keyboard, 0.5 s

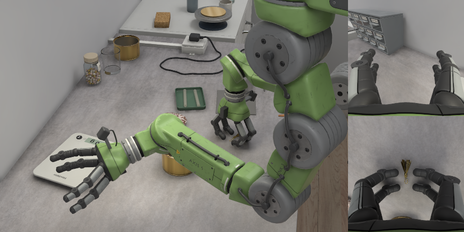R 158 954 1338, 0 100 0, 68 0 -73, 26, tips 18 -21 130, 18 21 130, -18 21 130, -18 -21 130. L -259 782 947, -90 26 -35, -37 0 93, 126, tips 18 74 147, 18 -74 147, -18 -74 147, -18 74 147. Camera 1711, -1 54 84, 100 2 0

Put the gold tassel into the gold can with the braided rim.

R> x15 thumb 0 5 0 index 0 -9 0 middle 0 -9 0 ring 0 8 0
